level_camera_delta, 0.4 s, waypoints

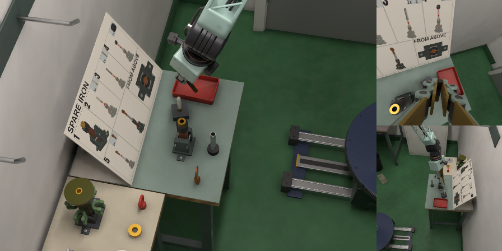R -70 1463 1038, -20 92 34, 63 -14 76, 10. Camera 1675, -4 86 51, 100 4 0

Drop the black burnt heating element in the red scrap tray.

R502544573473482463490
